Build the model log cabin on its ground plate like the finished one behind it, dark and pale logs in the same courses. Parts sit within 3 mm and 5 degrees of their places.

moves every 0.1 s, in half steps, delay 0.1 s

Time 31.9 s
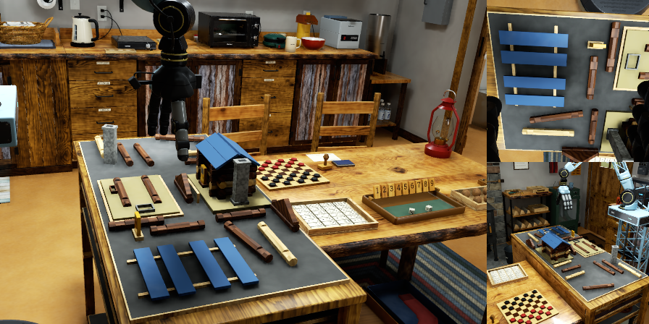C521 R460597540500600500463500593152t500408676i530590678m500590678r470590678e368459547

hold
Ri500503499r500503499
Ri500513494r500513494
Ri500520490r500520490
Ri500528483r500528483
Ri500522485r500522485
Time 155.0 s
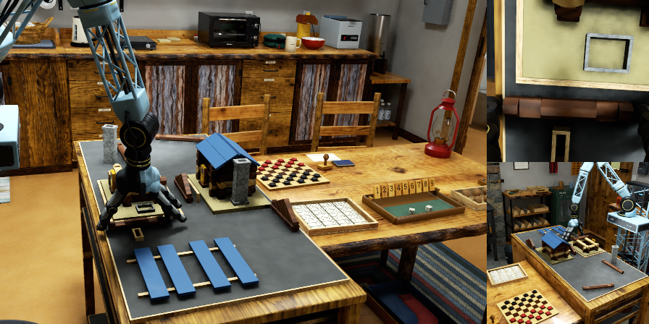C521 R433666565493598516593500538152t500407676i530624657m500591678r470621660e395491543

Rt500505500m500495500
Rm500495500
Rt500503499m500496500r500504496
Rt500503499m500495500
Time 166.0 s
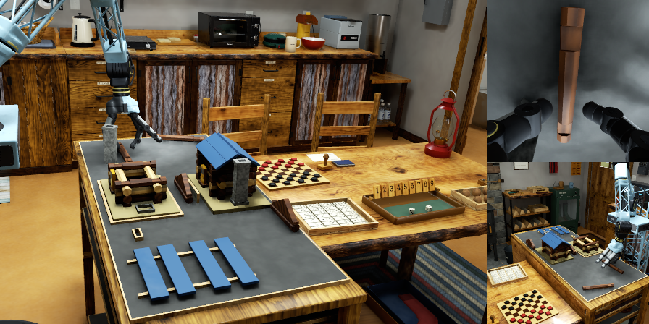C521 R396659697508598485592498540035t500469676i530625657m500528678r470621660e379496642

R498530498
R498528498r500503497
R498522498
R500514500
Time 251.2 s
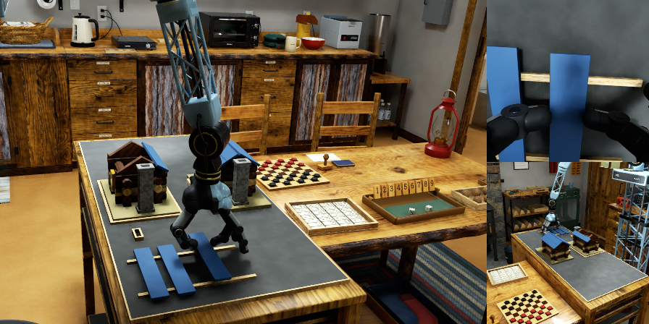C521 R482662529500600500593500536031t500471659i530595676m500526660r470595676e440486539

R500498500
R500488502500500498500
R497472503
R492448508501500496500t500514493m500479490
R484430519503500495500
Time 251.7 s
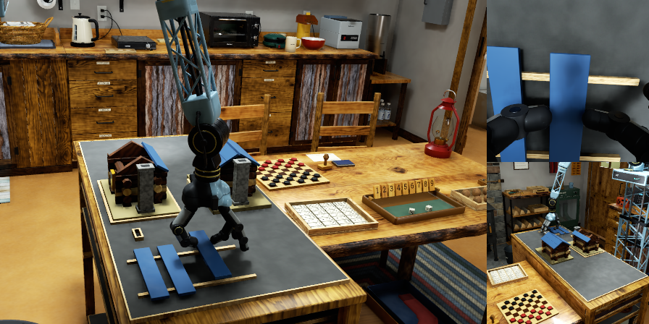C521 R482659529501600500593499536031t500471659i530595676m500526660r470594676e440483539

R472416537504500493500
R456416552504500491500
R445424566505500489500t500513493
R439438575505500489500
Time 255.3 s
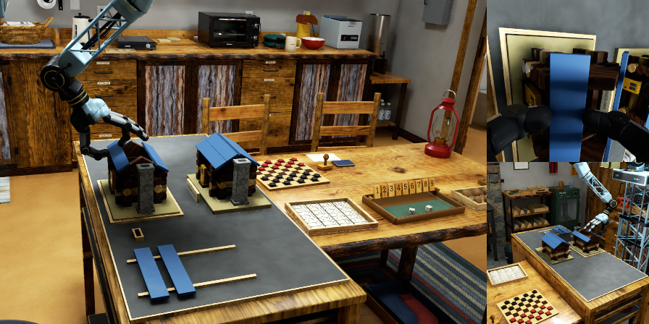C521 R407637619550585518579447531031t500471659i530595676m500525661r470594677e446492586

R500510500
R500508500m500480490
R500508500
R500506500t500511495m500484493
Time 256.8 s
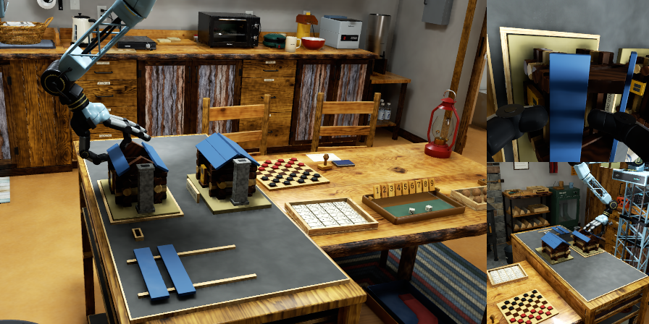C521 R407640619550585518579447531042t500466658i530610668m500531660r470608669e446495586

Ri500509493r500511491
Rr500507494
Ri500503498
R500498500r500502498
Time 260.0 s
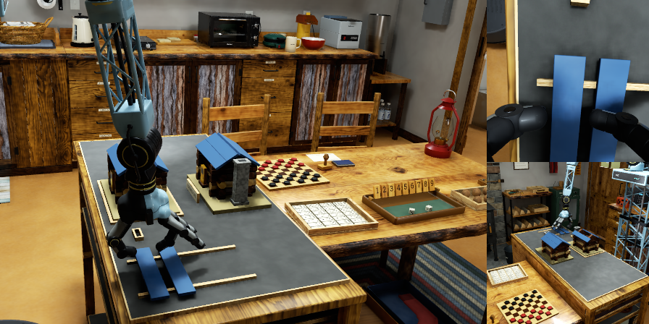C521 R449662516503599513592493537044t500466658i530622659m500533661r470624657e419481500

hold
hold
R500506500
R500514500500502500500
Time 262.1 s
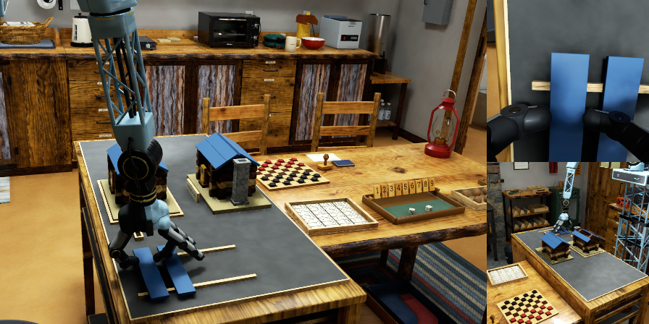C521 R449668516503599512593493536032t500471658i530618663m500526660r470621660e420487501

Ri500493505r500492506
Rt500518490i500494504m500471484r500492506
Rt500518491i500496503m500472485r500492505
R500500500t500517492i500495503m500474486r500492505
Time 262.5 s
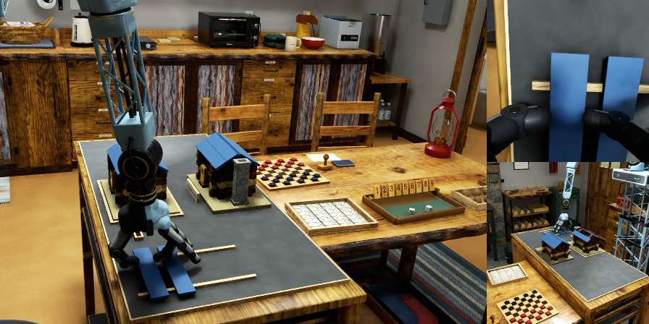C521 R449668516503599512593493536032t500471658i530610669m500526660r470612667e420487501

R500488500t500516492r500493504
R500474502i500498501m500475487r500493504
R497450512500500502500t500515492i500497501m500476487
R494430527499500504500i500496502m500477488r500496502
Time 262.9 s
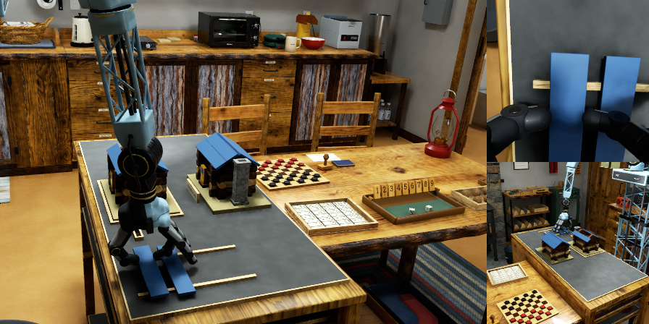C521 R449666516503599512593493536031t500471659i530605672m500526660r470603673e420485501

R492420554497500505500i500496502r500497501
R488420575496500507500i500495503m500478489
R484424591495500511500t500514493r500497501
R484430595497500512500r500496501
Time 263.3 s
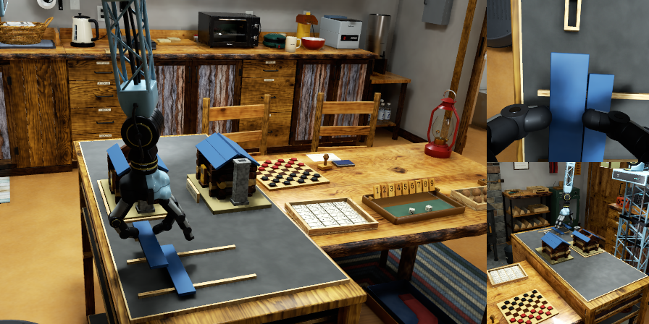C521 R447651525500599511593496536031t500471659i530601674m500526660r470598675e425469512

R483434597497500512500r500497501
R481436596495500511500
R483436597495500513500
R482436601495500513500
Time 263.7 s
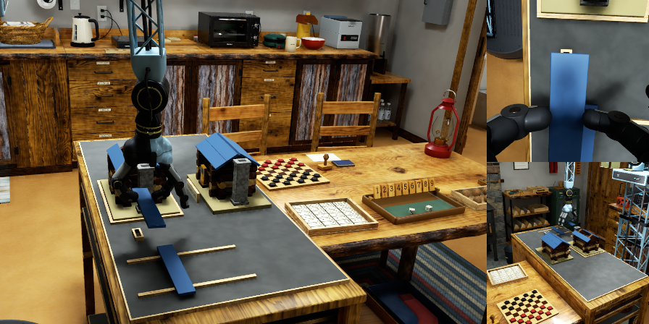C521 R443637544493599508593504536031t500471659i530598675m500526660r470595676e432454533

R483436599497500514500
R483438597497500514500
R483438597495500513500
R485438599495498513500
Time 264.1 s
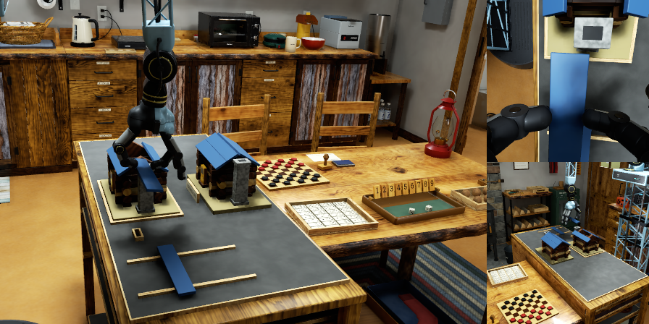C521 R439624564484599505593513535031t500471659i530598675m500526660r470595676e434442553

R484440601495498513500
R482444601495500513500
R482450602495500513500
R481456604497500514500
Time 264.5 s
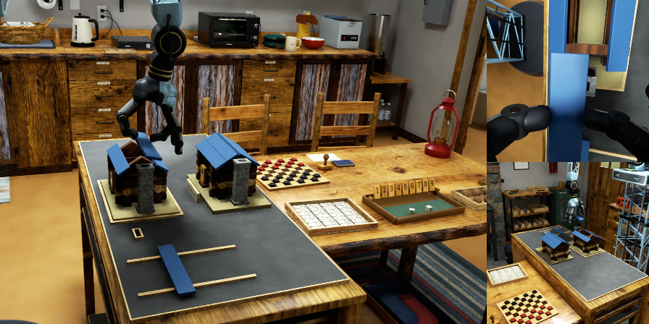C521 R435612584476597501591522535031t500471659i530598675m500526660r470595676e431432572

R481466608497500514500
R480476610496500511500
R480502610495500511500
R481528606497500512500
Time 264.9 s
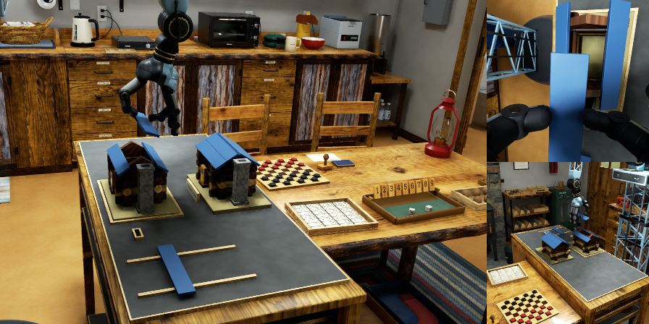C521 R430604606468595498589531534031t500471659i530598675m500526660r470595676e429428588

R486564585498500510500
R491588559498500508500
R493596533498500508500
R496588518499500506500
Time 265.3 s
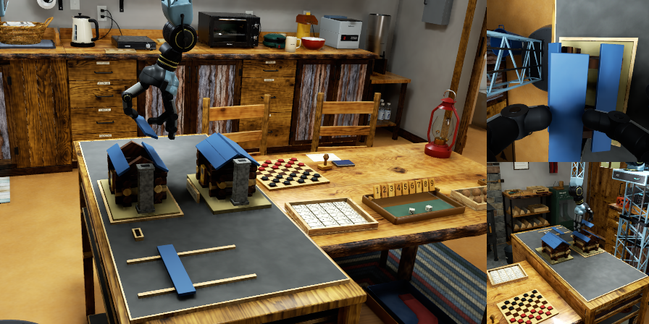C521 R427615624461592495586538534031t500471659i530598675m500526660r470595676e433441603

R499564506
R500540500
R500518500
hold
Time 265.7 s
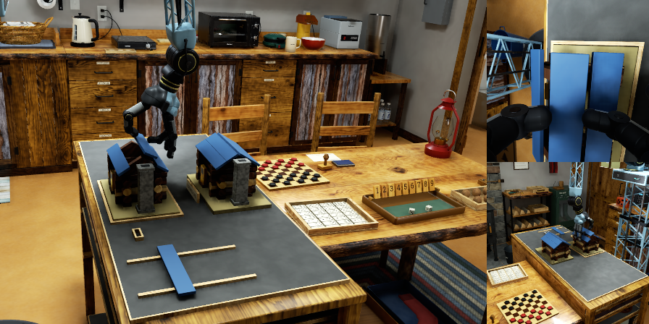C521 R426629627458591494585541533031t500471659i530598675m500526660r470595676e437455606

Rm500479490
hold
hold
R500502500
R498504502
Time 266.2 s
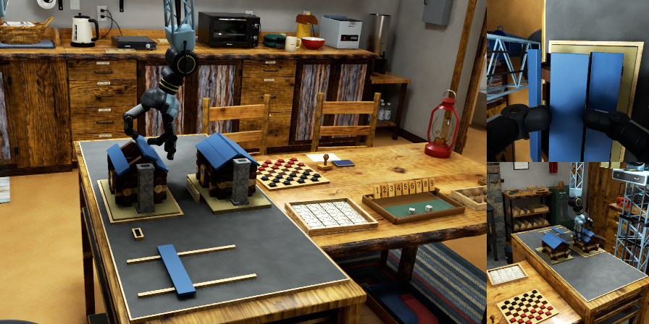C521 R426630627459591495585540533031t500471659i530598675m500526661r470595676e438455606

R497508503
R497508503498500500500t500513493
R498508502m500480490
R498508500
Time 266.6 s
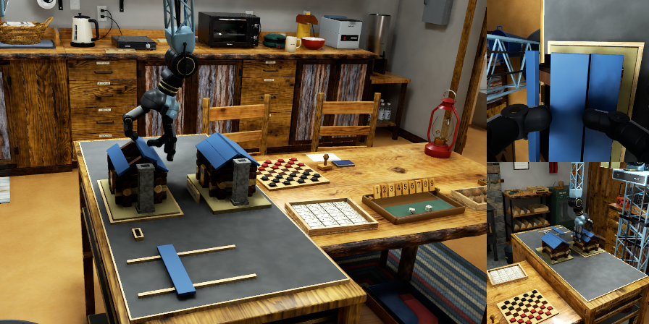C521 R426631627459591494585541533031t500471659i530598675m500526661r470595676e438457607

R500508500
R500508500
R500506500
R500504500t500510495m500484493
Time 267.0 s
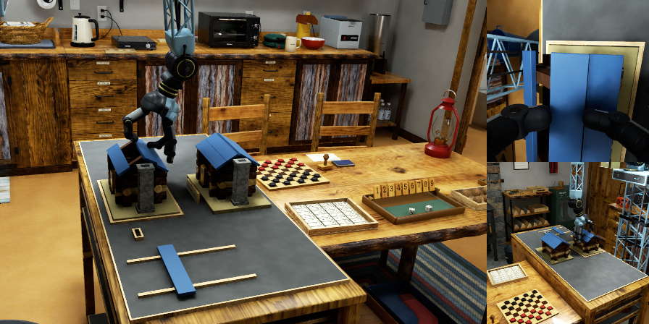C521 R426633627459591494585541533031t500471659i530598675m500526661r470595676e438458608

R500502500t500503498m500494498
Rt500499500m500501500
hold
Rt500498501
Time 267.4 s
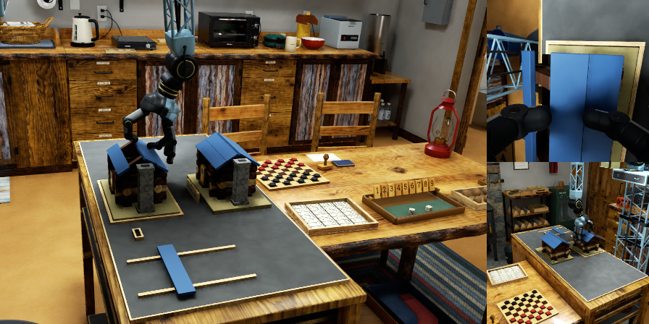C521 R426634627459591494585541533032t500471658i530598675m500526661r470595676e438459608

Rt500498500i500503498m500502500r500504498
Rt500496500m500505500
Ri500512493r500514493
Ri500516490r500516491
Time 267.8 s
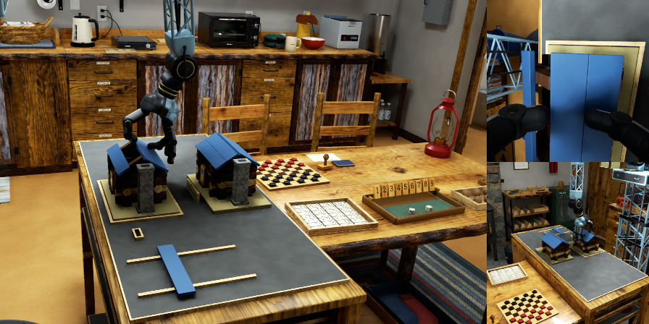C521 R426634627459591494585541533037t500468658i530601674m500529661r470598674e438459608

Ri500516489m500501499r500516490
Ri500513490r500515489
Ri500510492r500512491
Ri500507494
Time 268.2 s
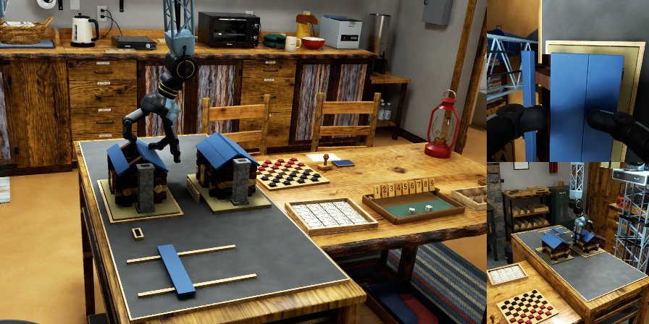C521 R426634627459591494585541533041t500466658i530619662m500531660r470617663e438459608

Rt500501500r500505496
hold
Ri500501499
hold
R500498500
R504488501
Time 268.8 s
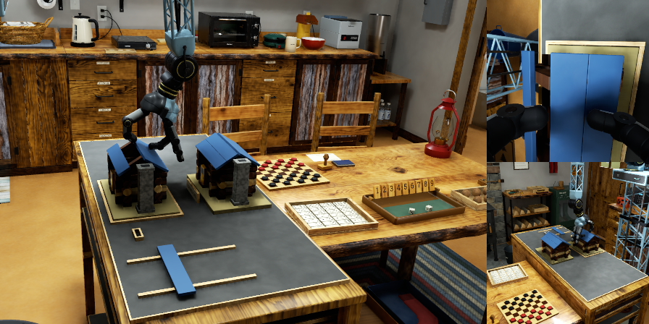C521 R426634627459591494585541533040t500467658i530624657m500531660r470624657e438459608

R506472499
R508448493500500498500
R508430481501500496500t500499500m500501500
R517432450502500492500t500498500m500502500
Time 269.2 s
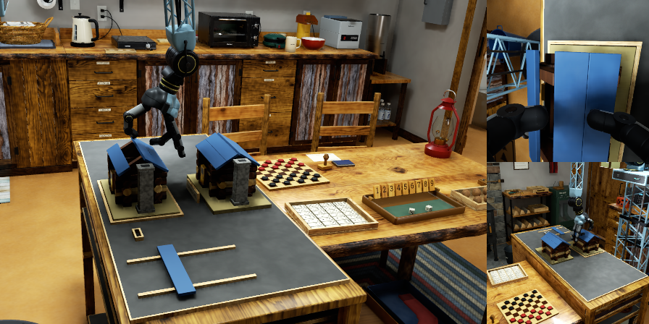C521 R427628627459591494585540533040t500467658i530624657m500531660r470624657e437454607

R524450417502500492500
R531484394502498492500
R536512389502498492500
R534534393500498490500
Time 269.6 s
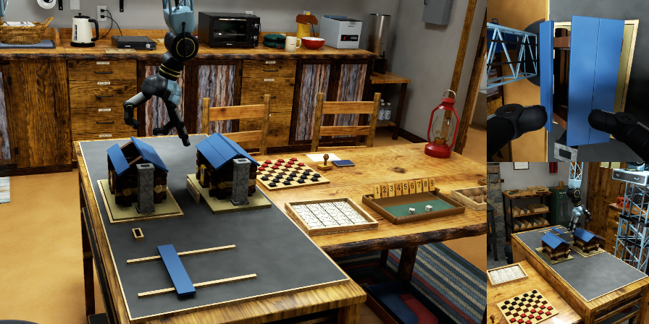C521 R432618613465594495588534534043t500465658i530624657m500533660r470624657e435442597

R533542395501500488500
R531548396501500486500
R531550396501498486500
R531552396501498486500
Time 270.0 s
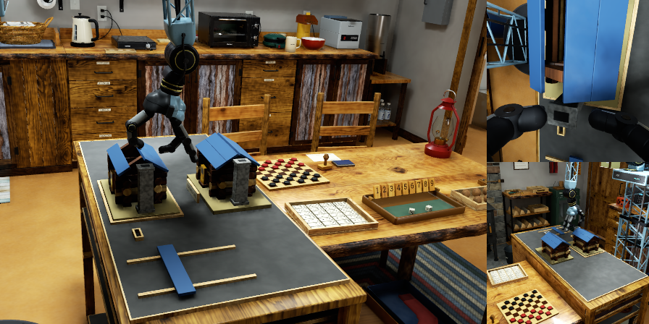C521 R439626591472596496590527535044t500465658i530624657m500533660r470624657e438447583

R532552399501498486500
R530552398501500486500
R532552399503500486500
R530550398503498486500
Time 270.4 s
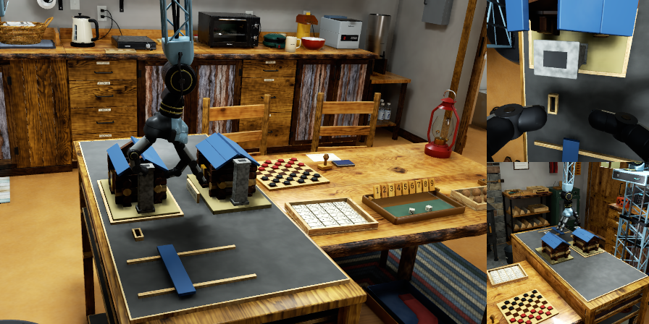C521 R446637570481598497591519536044t500465658i530624657m500533660r470624657e441455569

R531552396501498486500
R532552399501500486500
R530552398501500486500
R530550398501500488500
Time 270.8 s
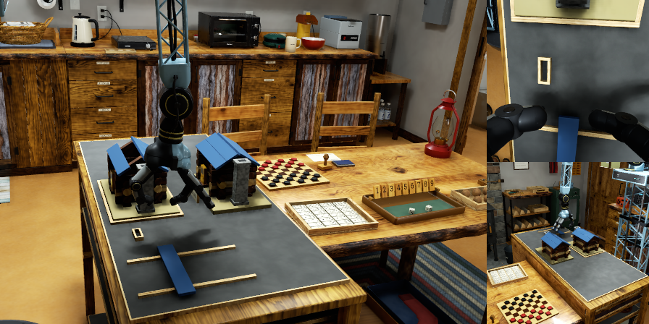C521 R453648550490599499592510537044t500465658i530624657m500533660r470624657e441465551

R530550398501500488500
R530548410502500490500
R525542424502500492500
R516532444499500494500
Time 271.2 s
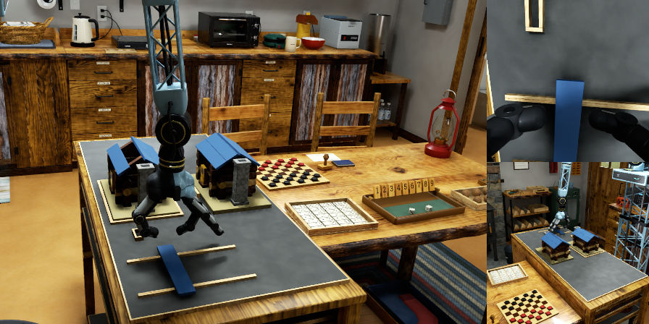C521 R460658529497600500593503537044t500465658i530624657m500533660r470624657e437476532

R509522467
R505512489
R503502497500500498500
hold
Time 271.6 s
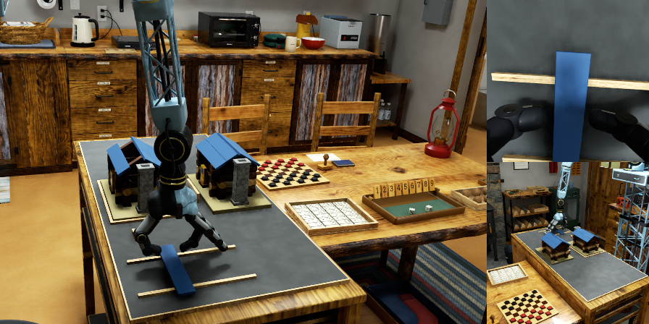C521 R463663521499600500593501537044t500465658i530624657m500533660r470624657e435482525

hold
hold
hold
R502500502
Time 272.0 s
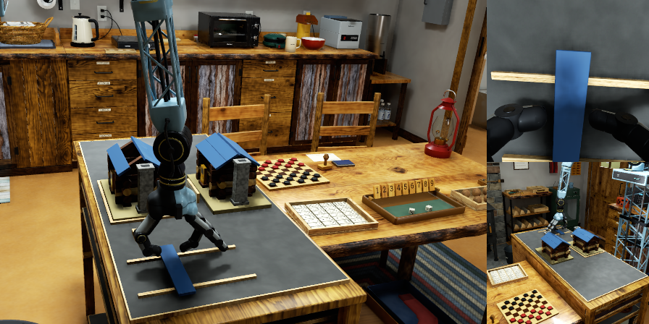C521 R463663521500600500593500537044t500465658i530624657m500533660r470624657e434482525

hold
hold
R500498502
hold
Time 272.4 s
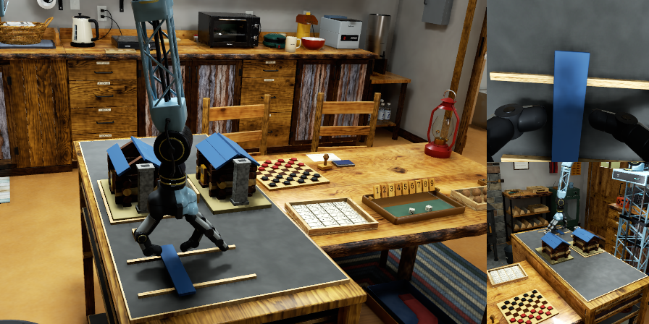C521 R463663521500600500593500537044t500465658i530624657m500533660r470624657e434482525

hold
R500508500
R500514500
R500520502
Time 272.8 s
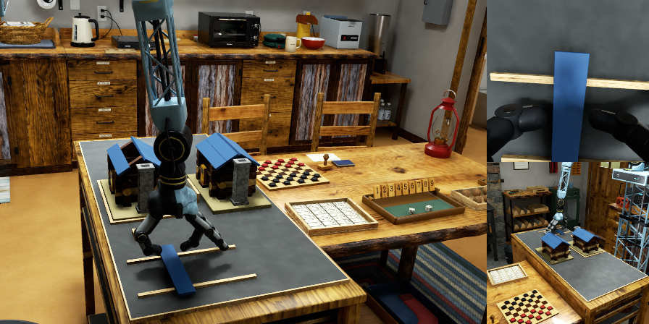C521 R463663521500600500593500537044t500465658i530624657m500533660r470624657e435482525

R500520502500502500500
R500518502
R500512500
hold
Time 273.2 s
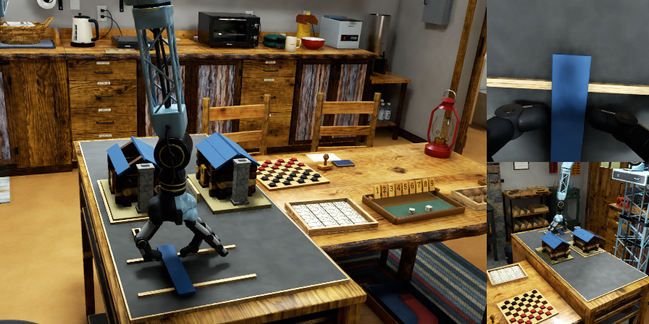C521 R463667522500600500593500536044t500465658i530624657m500533660r470624657e435486525

hold
R500500500t500504500m500498500
R500500500t500507500m500495500
Rm500491500
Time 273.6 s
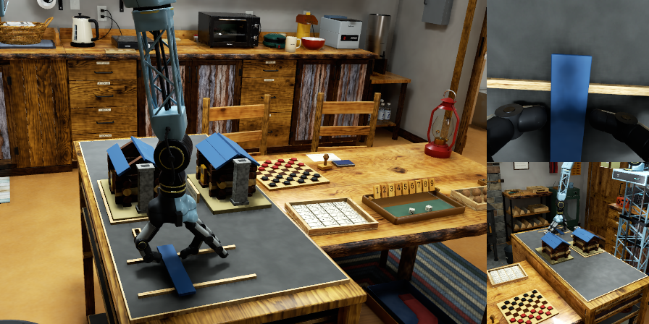C521 R463668522500600500593500536043t500466658i530624657m500532660r470624657e435487525

Rm500495500
Rt500503500m500495500
Rt500502498i500499501m500494497r500499501
Rt500509495i500494505m500483492r500494505
Rt500515491i500493506m500474485r500493506
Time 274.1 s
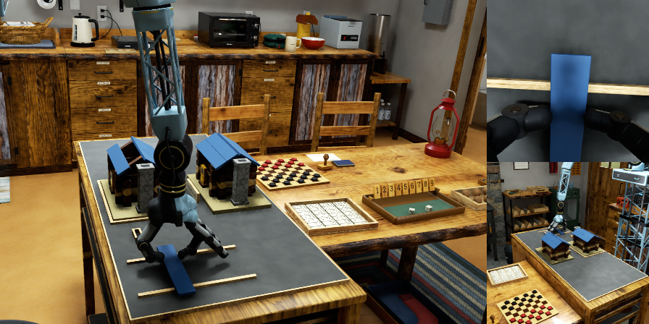C521 R463668522500600500593500536032t500471659i530624657m500526660r470624657e435487525

Rt500518490i500492506m500472484r500492506
Rt500519489i500492506m500470483r500492506
Rt500519490i500492506r500492506
Ri500492505m500471484r500492505
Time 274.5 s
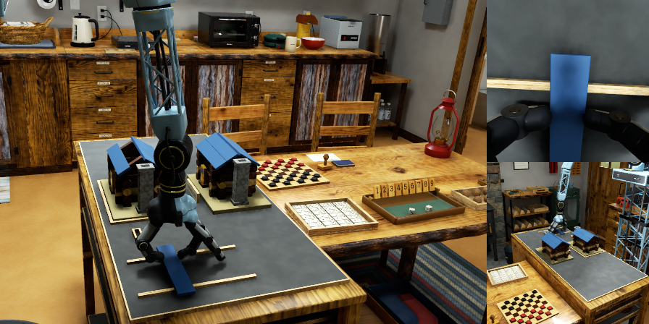C521 R463668522500600500593500536032t500471658i530616664m500526660r470615664e435487525

Rt500518490i500492505m500472485r500492505
R500500500t500517490i500492505m500473486r500492505
R498490500t500517491i500492505m500474487r500492505
R498476502t500516491i500492505m500475487r500492505
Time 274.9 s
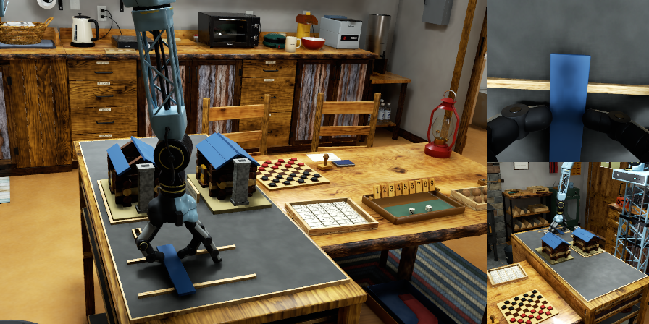C521 R463668522500600501593500536031t500471659i530610668m500526660r470606671e435487525

R496450507500500498500i500492505m500476488r500494503
R494428517501500496500t500515492i500491504
R484416537501500496500m500477489
R476416556501500494500i500495502r500497501
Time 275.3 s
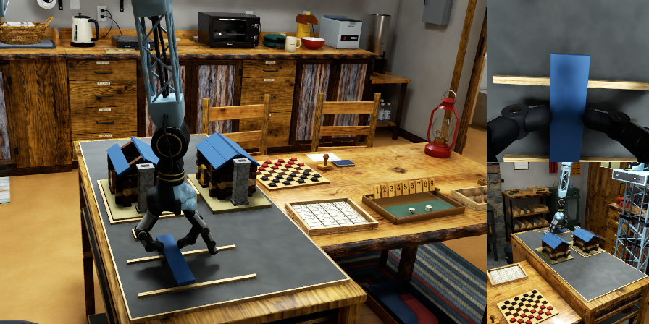C521 R463661523501600501593499536031t500471659i530602673m500526660r470598675e434478526

R468422573504500493500i500498501m500478489
R462430580504500493500t500514492
R459440585504500493500m500479489
R458446589504500493500
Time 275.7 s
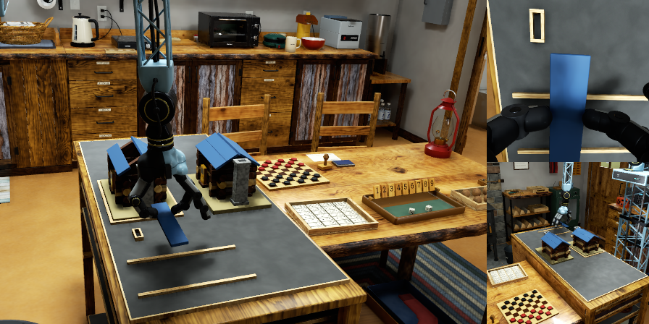C521 R456643536507600503593492536031t500471659i530595676m500526660r470595676e435460535

R457450593504500491500
R457450593504500491500e506452583
R457452593504500491500e504456585
R459452593504500491500
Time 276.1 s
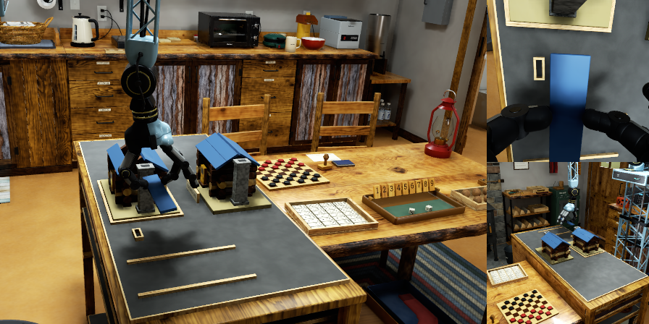C521 R447632555514599505592485536031t500471659i530595676m500526660r470595676e436448551

R458452591504500491500
R456450591505500489500
R455452593505500489500
R457454595505498489500
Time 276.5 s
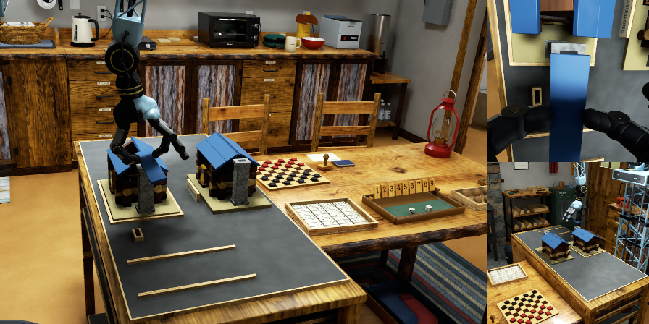C521 R440623571520598507591478535031t500471659i530595676m500526660r470595676e435440568

R457456595504498491500
R457460595504500491500
R456466597504500491500
R456474599504500491500
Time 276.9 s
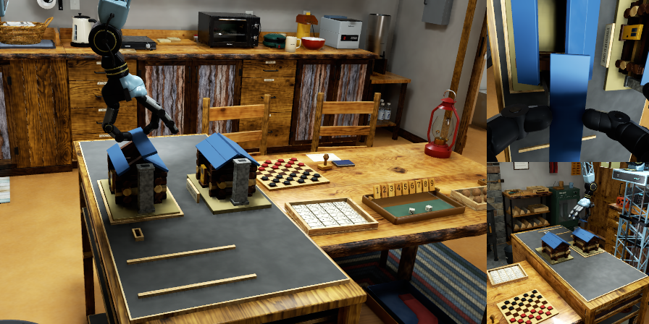C521 R429613592528595511589470534031t500471659i530595676m500526660r470595676e432434585

R456488601504500491500
R454506598504500491500
R459536587502500490500
R466564572502500492500
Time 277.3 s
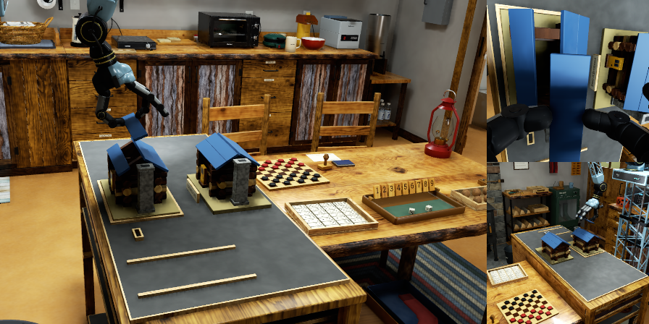C521 R420610613535593513587463533031t500471659i530595676m500526660r470595676e430436605

R477580548502500492500
R489580524503500495500
R494562507503498497500
R498538500
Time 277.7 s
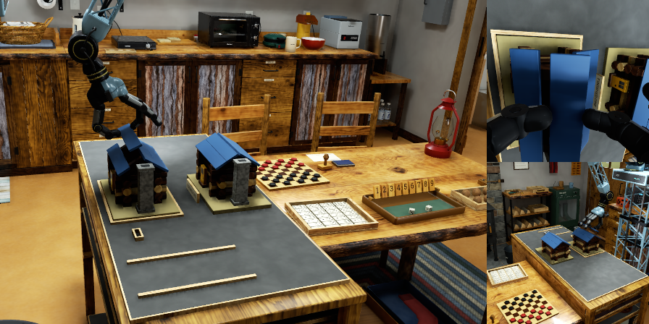C521 R415625624539591514585458533031t500471659i530595676m500526660r470595676e434456619

R498516500
hold
R502500500
hold
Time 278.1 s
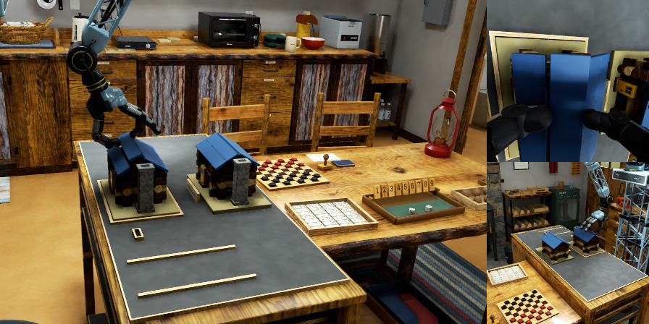C521 R415630624540590515584457533031t500471659i530595676m500526660r470595676e435463620

hold
hold
hold
R498500498
Rt500513493m500480490
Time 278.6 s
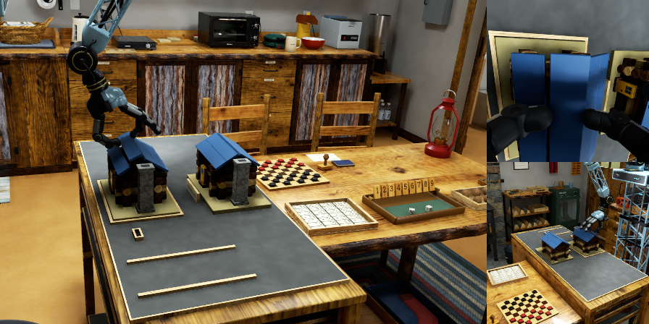C521 R415630624540590515584457533031t500471659i530595676m500526660r470595676e435463620

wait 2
R500500498
R501504496500500498500
R501506496501500496500
R501508496
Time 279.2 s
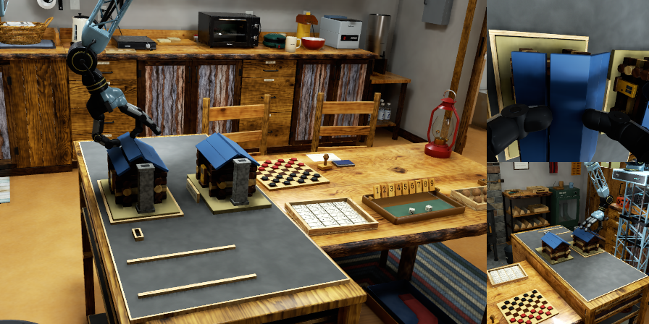C521 R415630623540590515584457533031t500471659i530595676m500526660r470595676e436463619

R500508498
R500508498
R500508500
R500508500
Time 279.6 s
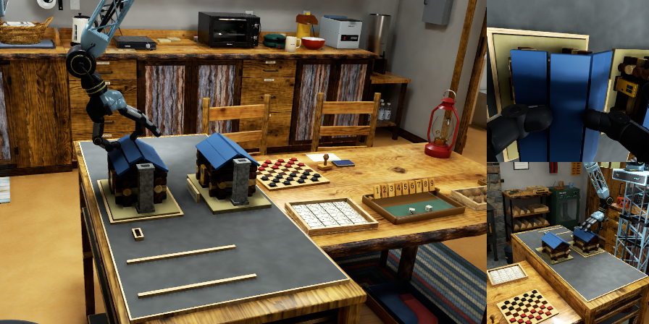C521 R415632623541590516584456533031t500471659i530595676m500526660r470595676e436466619

R500506500
R500506500
Rt500507497m500489496
Rt500500499m500499500
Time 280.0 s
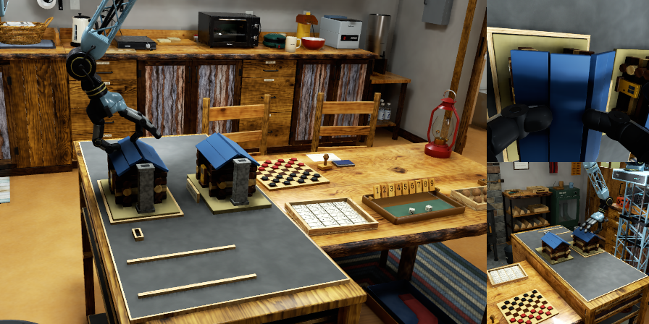C521 R415633623541590516584456533031t500471659i530595676m500526660r470595676e437468619

Rt500499500m500501500
Rt500499500
Rt500498500m500502500
Rt500497500i500508496m500503500r500508496
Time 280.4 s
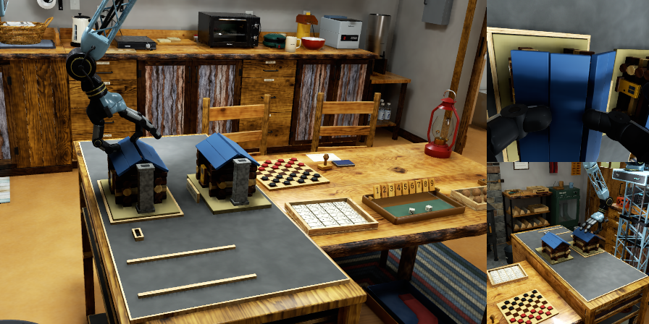C521 R415633623541590516583456533032t500470659i530595676m500526660r470595676e437468619

Rt500496500i500516491m500505500r500519490
Ri500517491r500520488
Ri500516490r500516489
Rt500500499i500513490r500511491
